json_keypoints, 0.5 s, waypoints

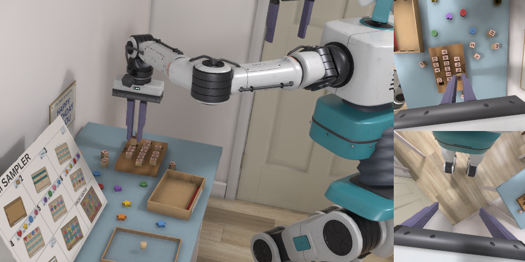R 372 20 294, 0 0 -100, 0 100 0, 128. L 366 546 58, 0 0 -100, 69 73 0, 16. Base. Camera -838 1317 817, 69 -57 -45, -58 -80 12
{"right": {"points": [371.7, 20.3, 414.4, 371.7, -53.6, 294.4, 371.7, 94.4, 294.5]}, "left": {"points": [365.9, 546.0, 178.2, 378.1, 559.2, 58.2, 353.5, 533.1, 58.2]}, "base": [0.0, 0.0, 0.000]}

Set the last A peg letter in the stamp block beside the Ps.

{"right": {"points": [371.2, 20.5, 414.4, 371.3, -53.5, 294.4, 371.4, 94.5, 294.3]}, "left": {"points": [365.7, 545.9, 170.2, 372.7, 553.4, 50.2, 358.9, 538.9, 50.2]}, "base": [-0.1, -0.1, 0.000]}
